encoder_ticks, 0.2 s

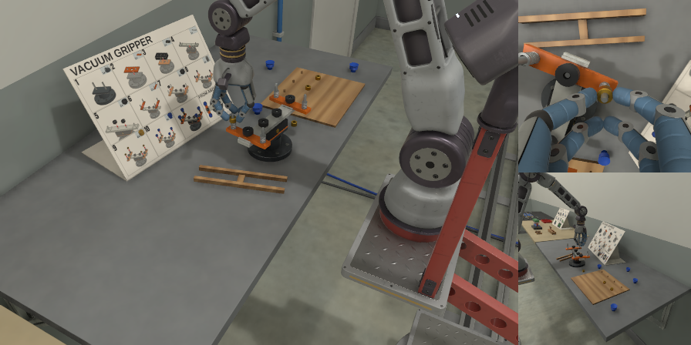R joints 0 17 112 0 51 -15, 773 -4 136, 0 0 -100, 97 26 0, 15, tips 19 -15 147, 18 17 147, -18 5 147, -18 -9 146. Torso joints 379. Base. Camera 270 809 750, 36 -67 -65, -88 -47 0
2052,2241,3323,2046,2627,1874,15,19,-15,147,18,17,147,-18,5,147,-18,-9,146,379,0,0,2048

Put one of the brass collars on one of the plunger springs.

2057,2233,3321,2043,2636,1900,18,19,-18,147,18,20,147,-18,8,146,-18,-12,146,379,0,0,2048
